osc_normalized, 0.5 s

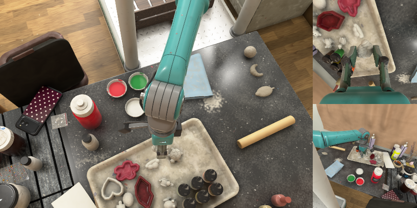R 738 -307 533, 18 -6 -98, -94 30 -19, 38. Camera 883 -390 1272, -34 15 -93, 36 93 2

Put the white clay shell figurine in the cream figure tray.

[0.090, 0.551, -0.114, -0.008, 0.003, 0.510, 0.33]
